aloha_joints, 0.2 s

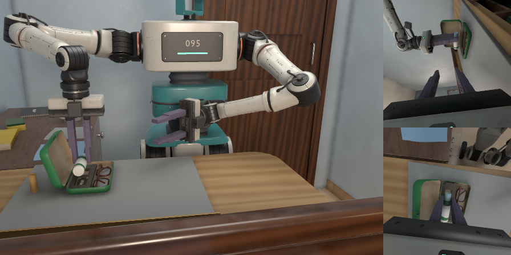R joints 116 65 -123 113 -84 78 42, 412 -329 66, 0 -1 -100, -4 100 -1, 22. L joints 71 15 -122 125 -42 -76 -162, 382 -127 123, 70 -71 0, 0 0 -100, 50. Torso joints 357. Base. Camera 1250 -148 401, -95 13 -29, 13 99 0
[1.240, 0.270, -2.135, 2.187, -0.739, -1.334, -2.831, 0.39, 2.024, 1.141, -2.138, 1.967, -1.462, 1.365, 0.724, 0.17, 0.357, 0.000, 0.000, 0.000]

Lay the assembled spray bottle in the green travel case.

[1.240, 0.269, -2.134, 2.187, -0.739, -1.334, -2.831, 0.39, 2.019, 1.142, -2.140, 1.968, -1.468, 1.359, 0.723, 0.14, 0.357, 0.000, 0.000, 0.000]
